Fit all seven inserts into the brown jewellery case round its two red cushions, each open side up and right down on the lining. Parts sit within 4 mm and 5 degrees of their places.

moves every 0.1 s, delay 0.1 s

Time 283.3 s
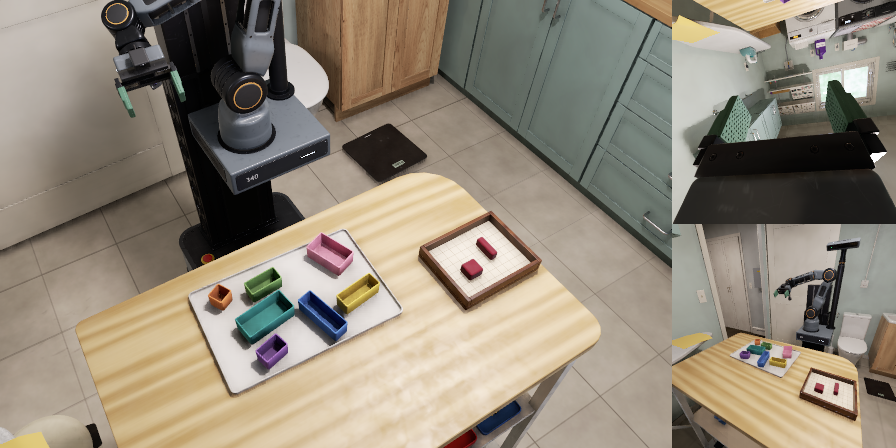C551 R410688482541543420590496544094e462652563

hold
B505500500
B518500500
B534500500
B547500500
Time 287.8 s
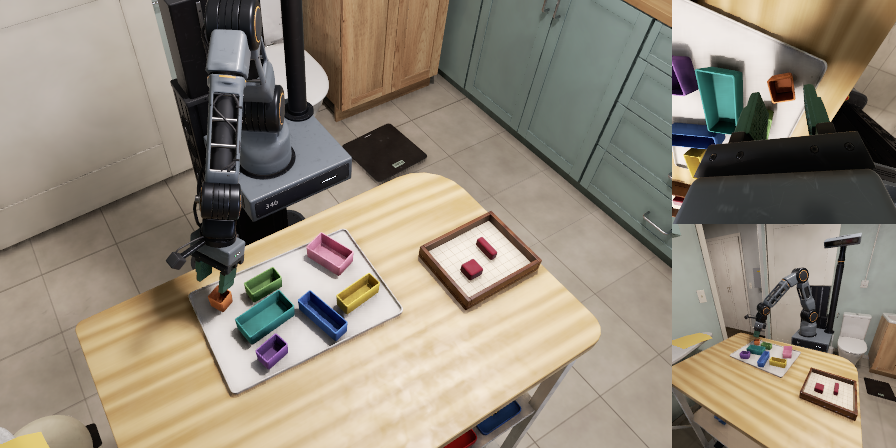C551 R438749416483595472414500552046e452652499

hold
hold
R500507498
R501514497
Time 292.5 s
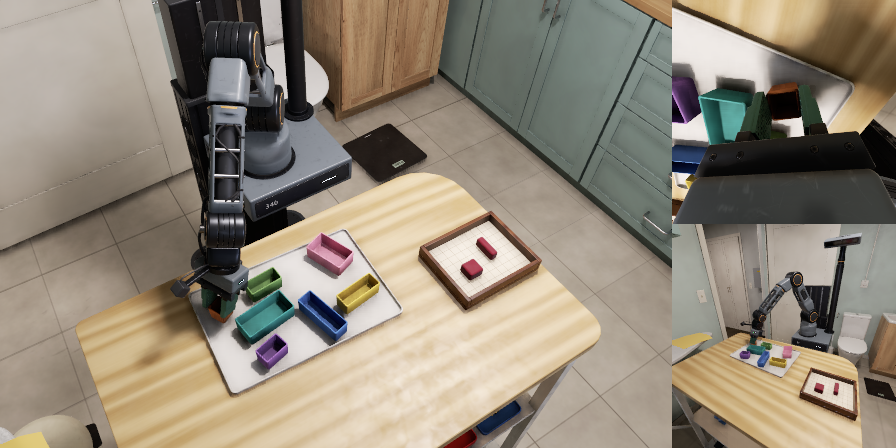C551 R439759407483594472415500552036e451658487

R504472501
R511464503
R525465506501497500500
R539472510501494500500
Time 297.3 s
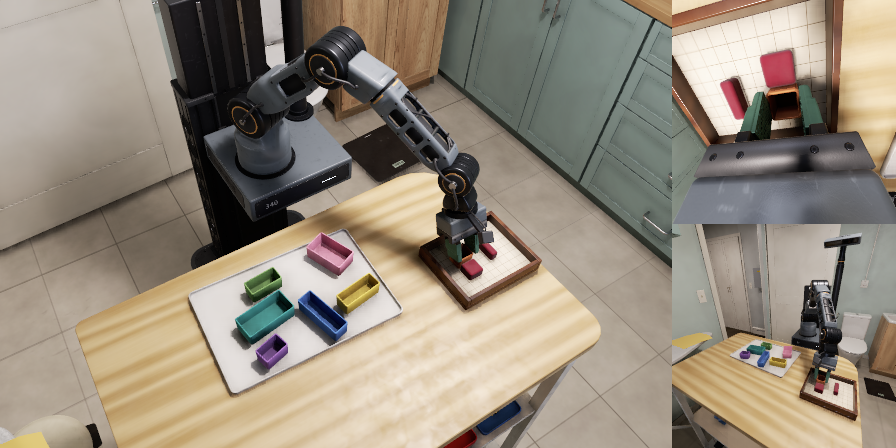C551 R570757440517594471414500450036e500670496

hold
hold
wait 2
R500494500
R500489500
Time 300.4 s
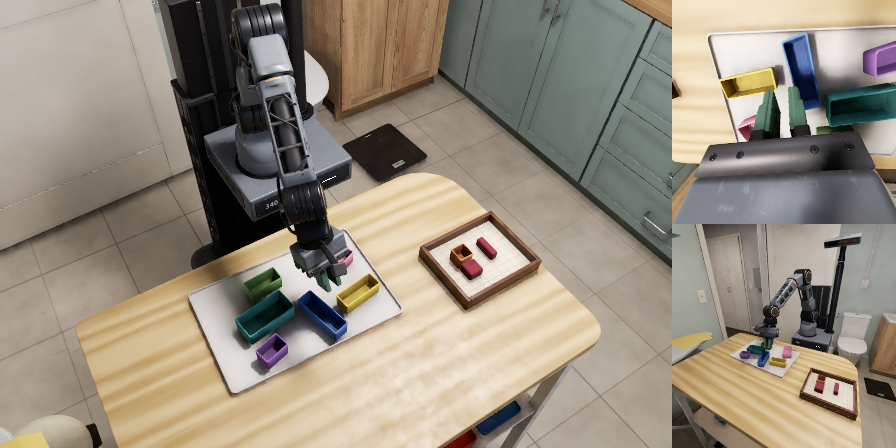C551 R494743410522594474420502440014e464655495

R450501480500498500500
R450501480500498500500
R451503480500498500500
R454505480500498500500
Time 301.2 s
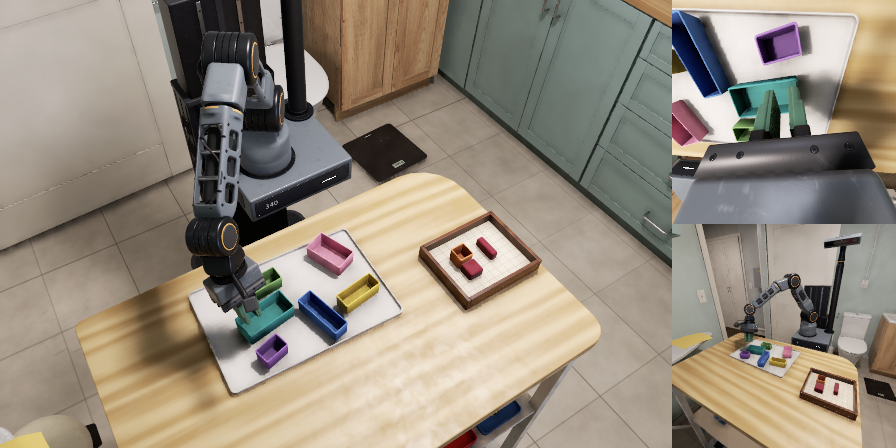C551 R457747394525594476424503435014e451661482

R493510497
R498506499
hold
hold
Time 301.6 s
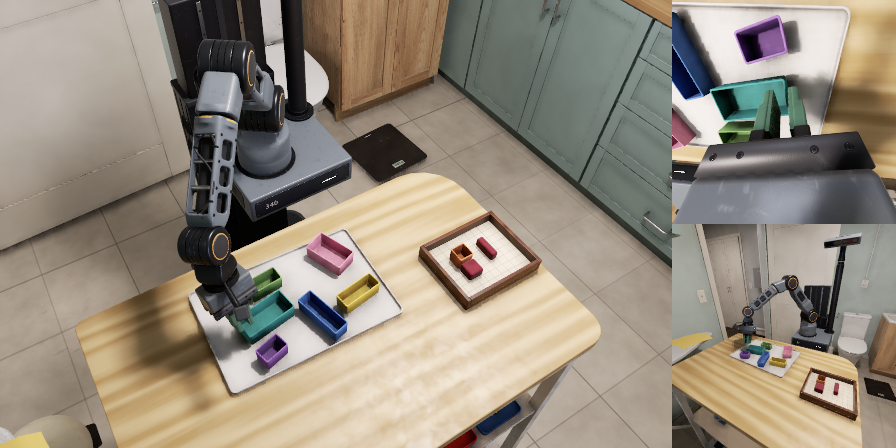C551 R454751393524594476424503435014e449663479

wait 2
R499505501
R499511501500501500500
R499516501
R500516501
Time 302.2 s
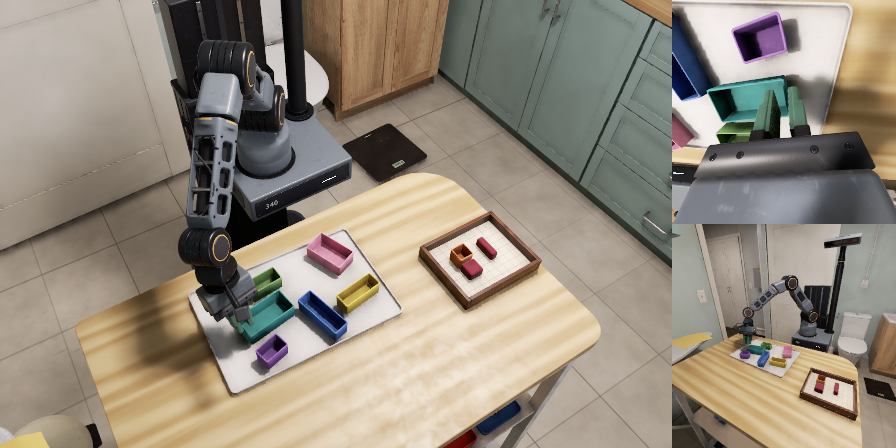C551 R453753393524594475424503435014e449664479

R500514501
R500509500
R500505500
hold
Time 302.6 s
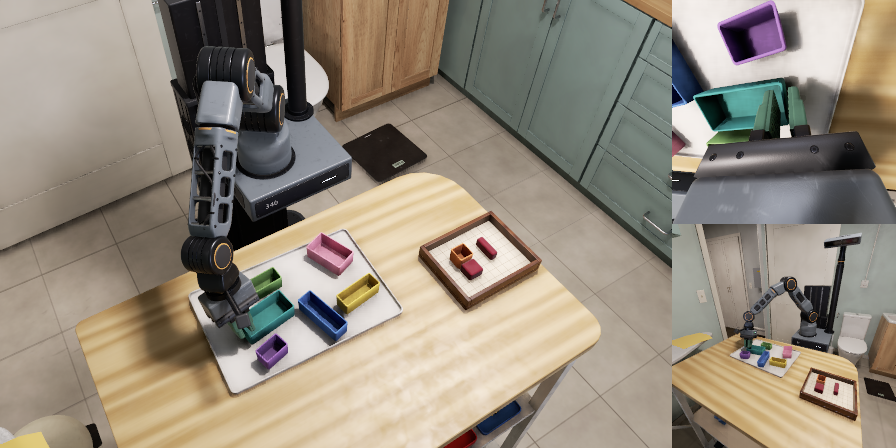C551 R453759394524594475424503435014e449665477

hold
hold
R500500500500500500486
hold
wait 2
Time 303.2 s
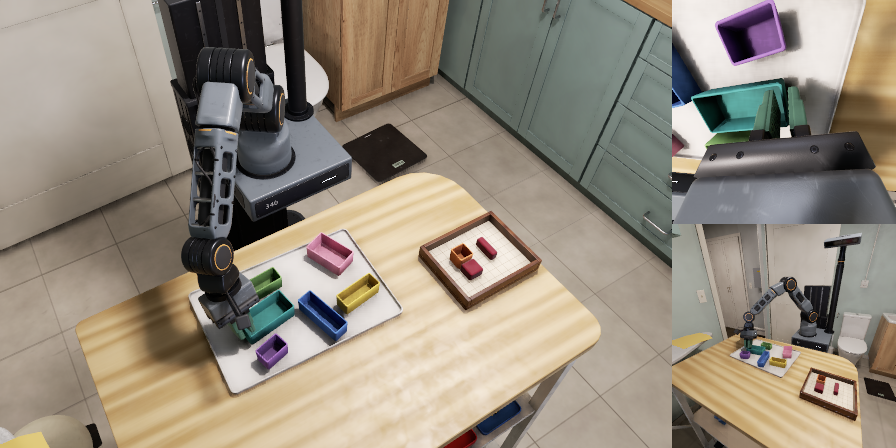C551 R453759394524594475424503435011e449666477

hold
hold
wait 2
R500492500
R501483500
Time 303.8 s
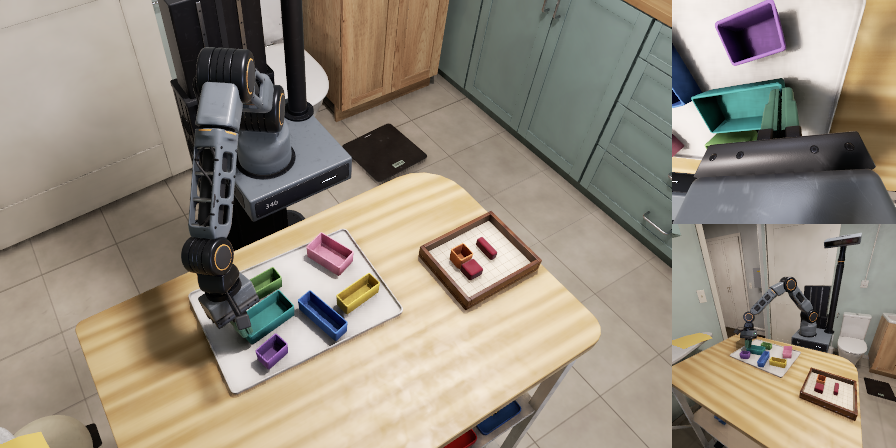C551 R453759394524594475424503435002e449666477

R505470501
R511463503
R524463506500501500500
R538470510
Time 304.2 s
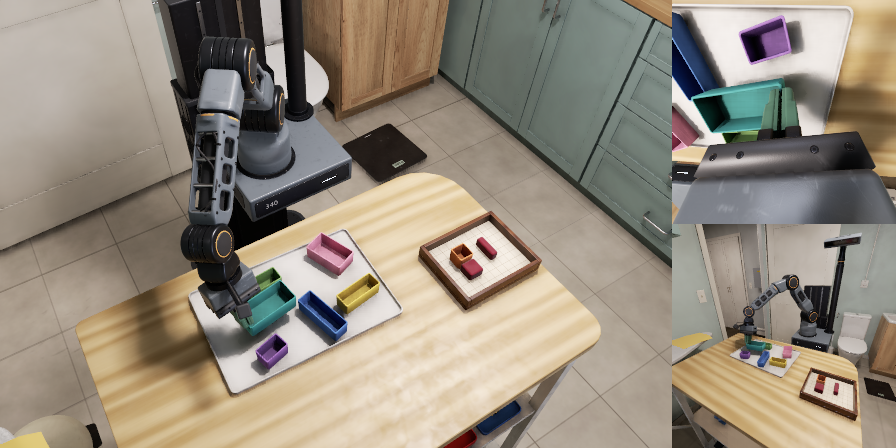C551 R456748394524594475424502436002e450662481

R548481513500501500500
R552490514500502500500
R553497514
R554499514500502499500
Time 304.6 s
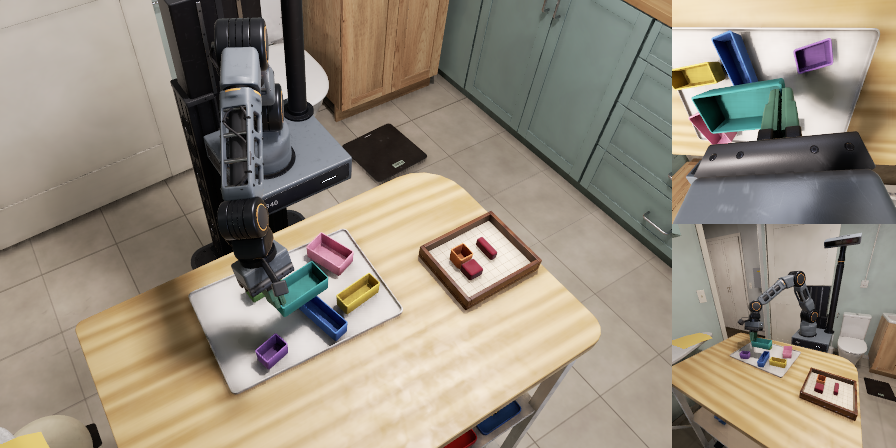C551 R474740399523594474422502437002e457657489

R554500515500502499500
R553499515500502500500
R553499515500502500500
R553500514500502499500
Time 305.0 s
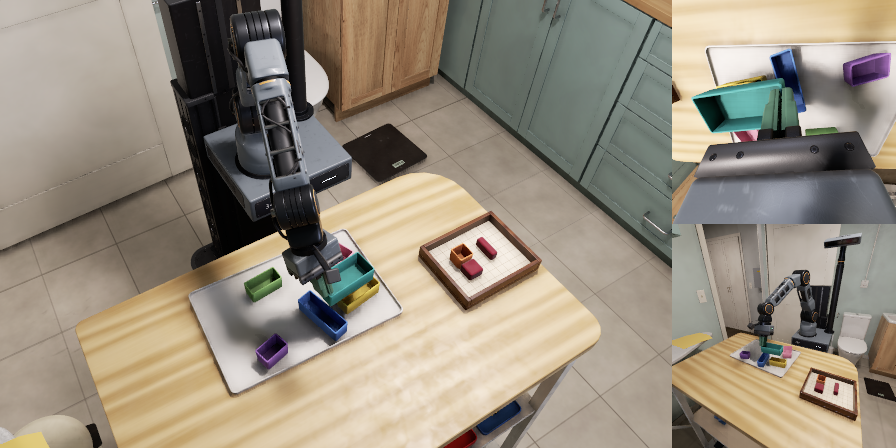C551 R497739405522594473420502440002e464656492

R554500514500502499500
R554500514500502500500
R554500515500502500500
R553500515500502500500
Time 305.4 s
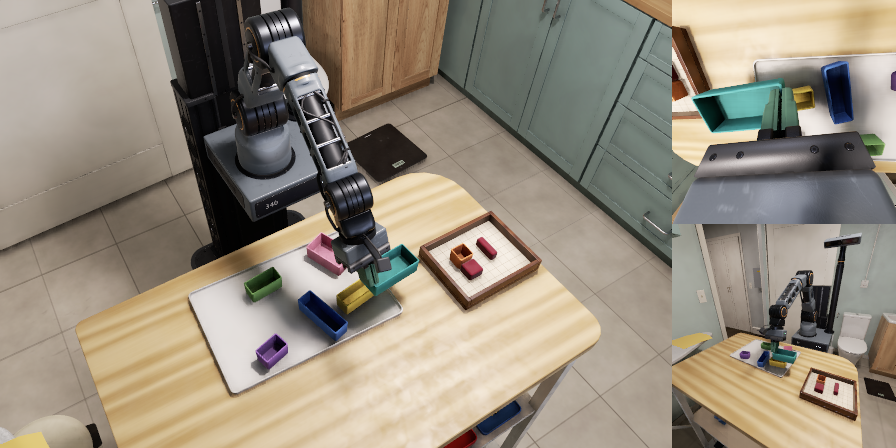C551 R519739411521594472418502442002e472657493

R553499514500502499500
R554500514500502499500
R554500514500502499500
R553500514500502500500
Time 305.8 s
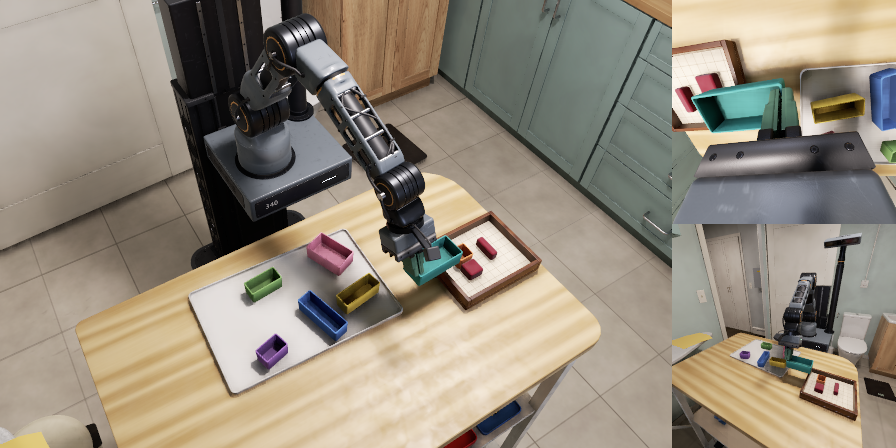C551 R542739417521594472416502445002e482661492

R553500514500502500500
R553502514500502499500
R552504514
R548506513500501499500
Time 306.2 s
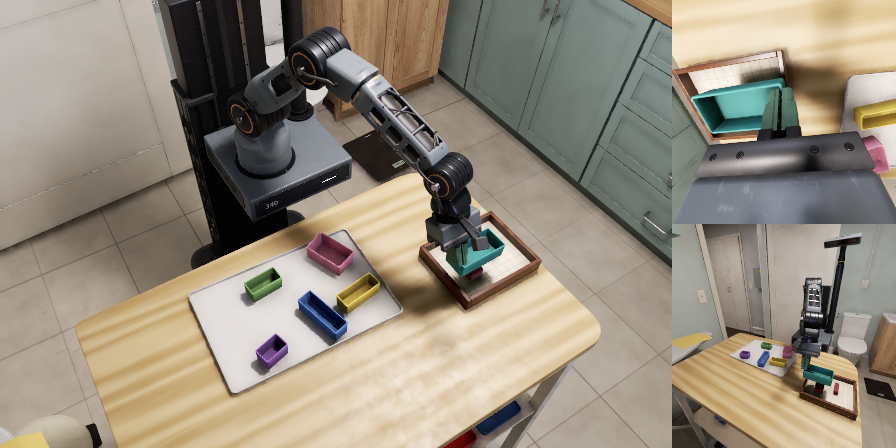C551 R564740423520594471415502448002e494668492

R539508511500501500500
R529510508
R518511505
R509510502
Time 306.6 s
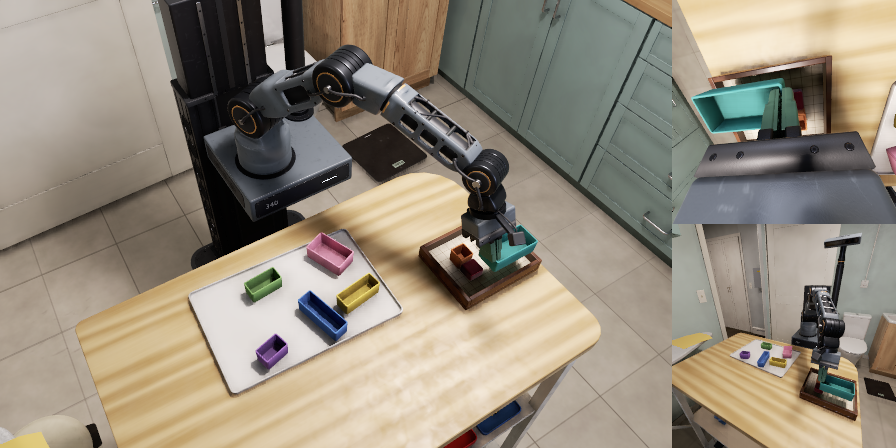C551 R581743428519594471414502449002e504678491

hold
R500502500
hold
hold
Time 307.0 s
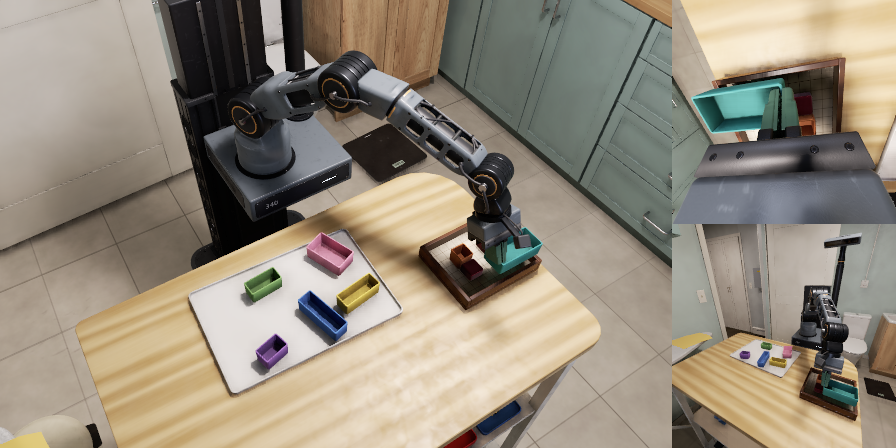C551 R584746428520594471414502449002e506680491

hold
R500503501501500499500
R500508501
R500510500501499499500
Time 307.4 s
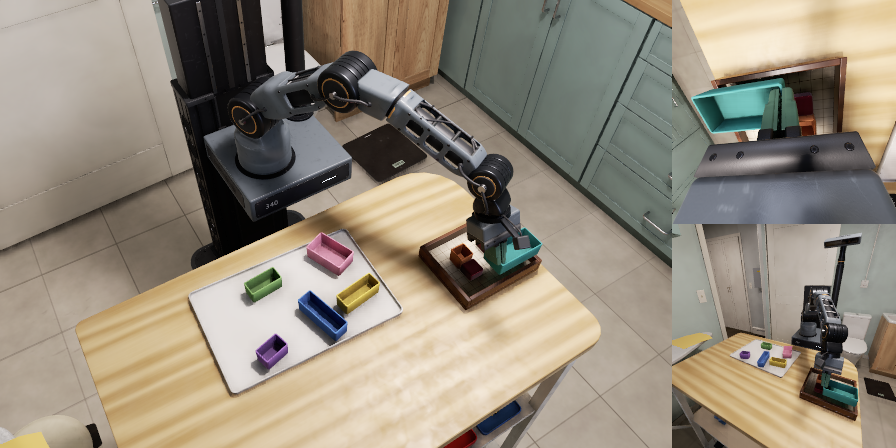C551 R584747428520594472414503449002e506680490

R500510500
R500511500
R500513500
R500514500
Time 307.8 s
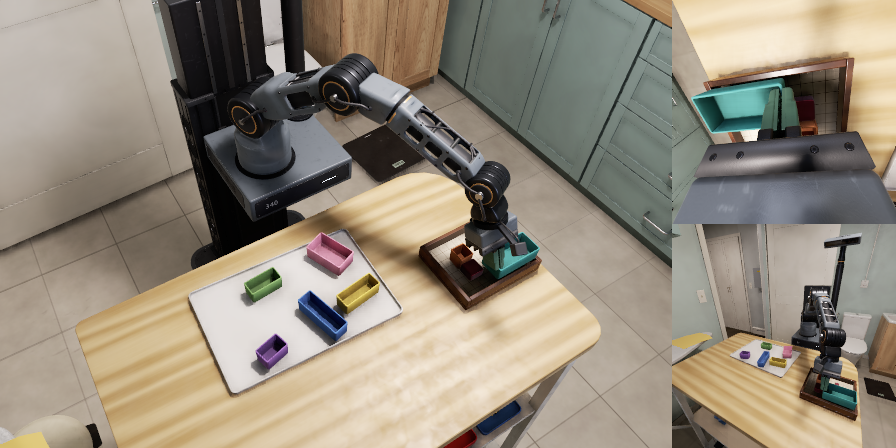C551 R584751428521594472414504448002e506681490

R500514500
R500512500
R500509500
R500504500
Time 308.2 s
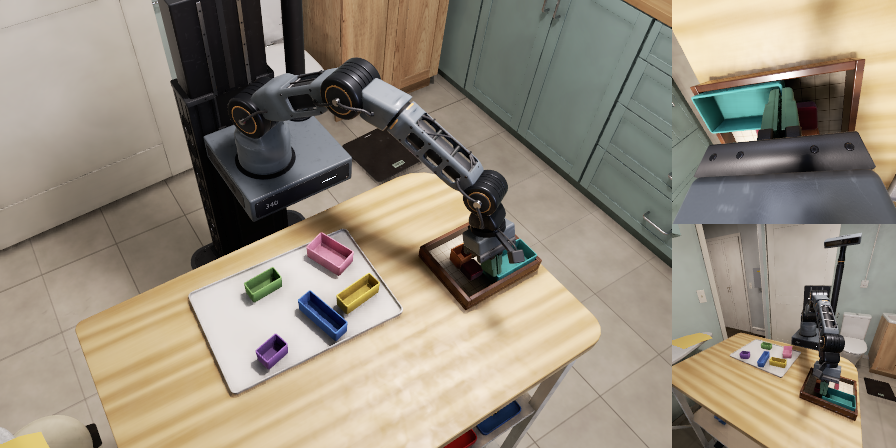C551 R584757428521594472414504448002e508683489

hold
hold
R500502500500500500512
hold
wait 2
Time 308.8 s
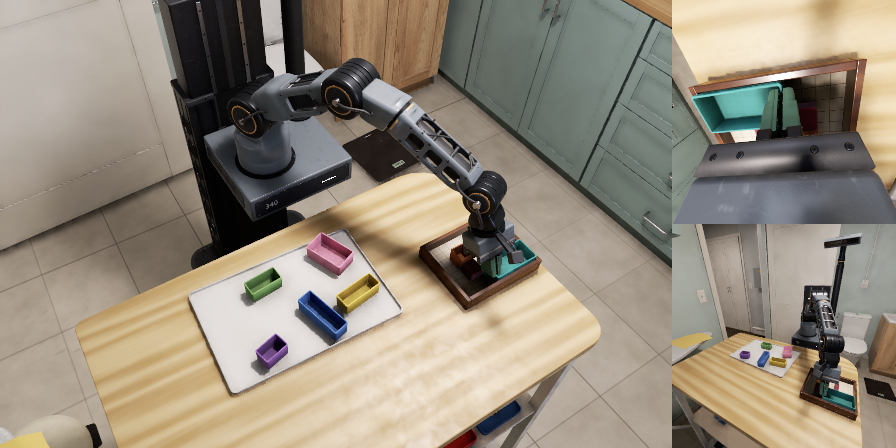C551 R584757429521594472414504448008e508683489

hold
hold
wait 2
R499493499
R497484499
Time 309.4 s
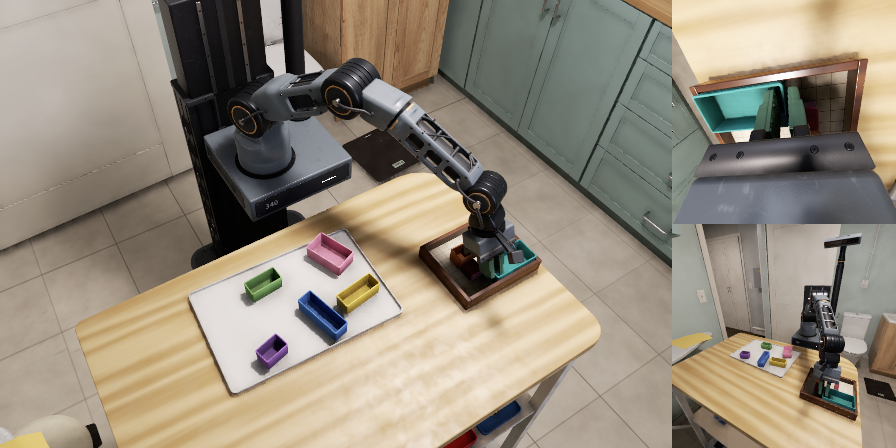C551 R584757429521594472414504448014e508683489

R487473499501502500500
R473470498502505501500
R459474496502510501500
R451484496504515501500
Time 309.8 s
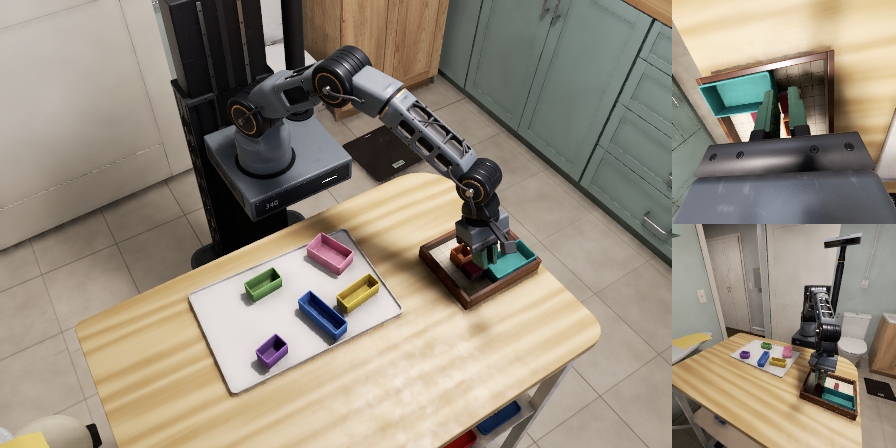C551 R576747428519594473412504453014e503677490

R448492496504518501500
R448496496504520502500
R448499496504520502500
R448500496504520502500
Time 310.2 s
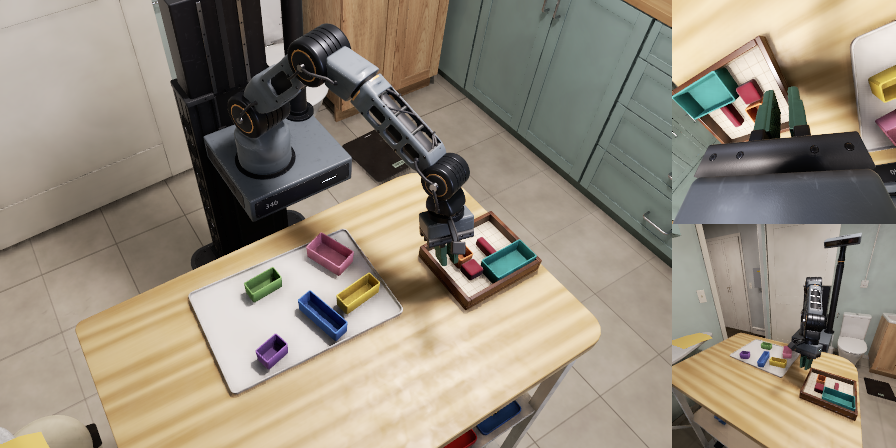C551 R555743426511596474403505477014e492666493

R448500496503520503500
R448500496503520503500
R449501496502520502500
R449501496501521502500
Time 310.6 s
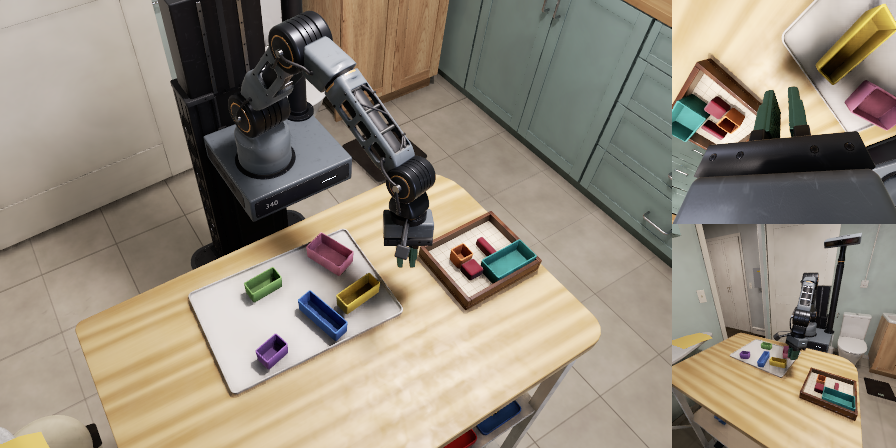C551 R533743424501597476400503506014e483660495

R449500496501521503500
R448500496501520503500
R448500496500520503500
R449500496499520503500
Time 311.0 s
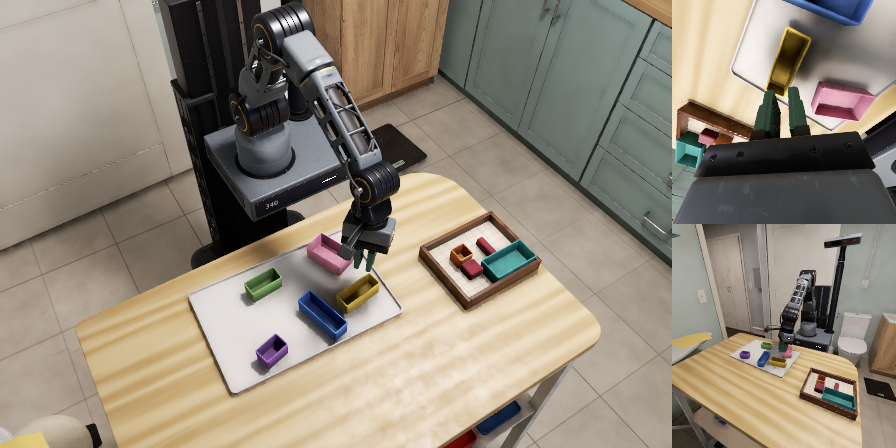C551 R512744423492597478406500535014e475656496

R449500496499520503500
R449500496498520503500
R449501496498520503500
R449502496497519503500
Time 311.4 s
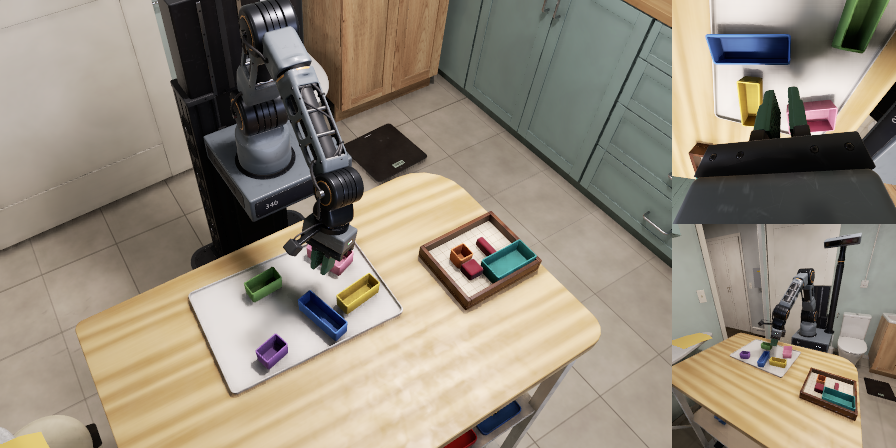C551 R490743421482596480420498560014e468654498

R449505496497518504500
R451508496497516503500
R459511496498512502500
R468513497499507501500
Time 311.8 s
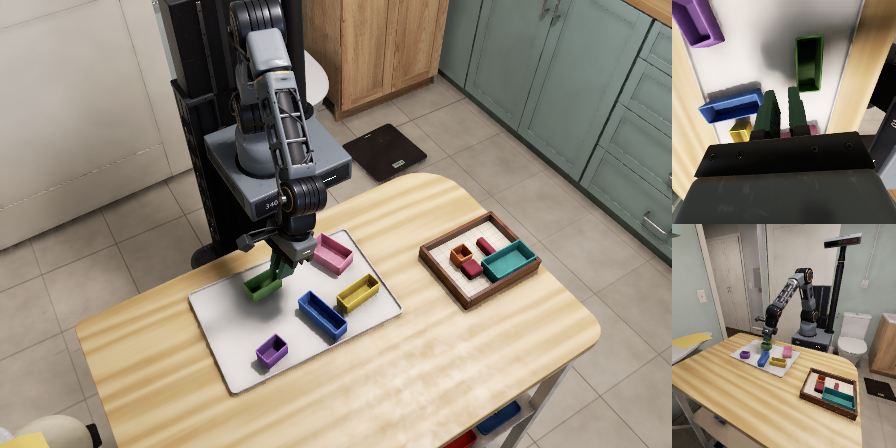C551 R469746420474595482437498578014e463653498

R481513498
R491511499500500501500
R497507500
hold
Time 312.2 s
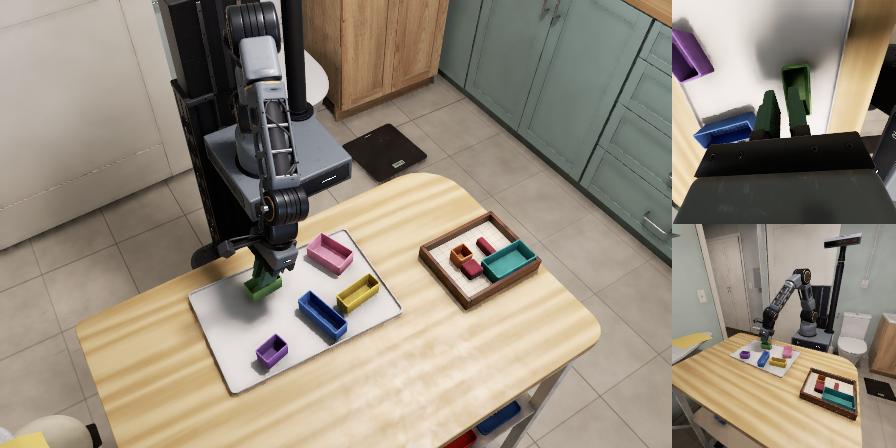C551 R462751419473595482440498580014e461654495

hold
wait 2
R501504499500501500500
R501510499500502500500
R501514499
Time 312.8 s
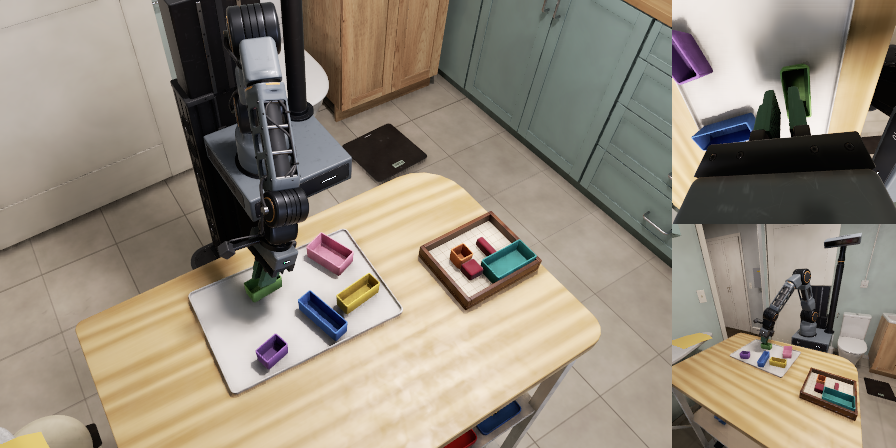C551 R462752419472594482441498580014e461654495

R501516500500501500500
R500513501
R500509501
R500504500
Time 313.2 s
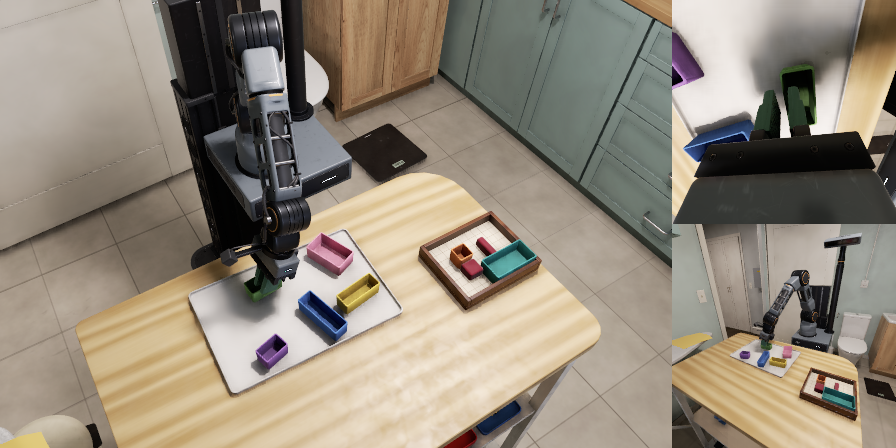C551 R462758419472594483442498582014e462656491

hold
hold
hold
R500500500500500500486
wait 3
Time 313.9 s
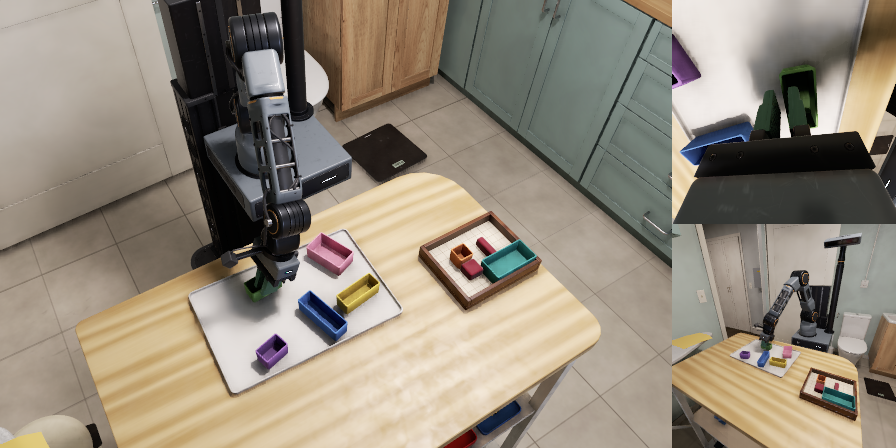C551 R462759419472594483442498582014e462657490

hold
hold
hold
hold
R500492500
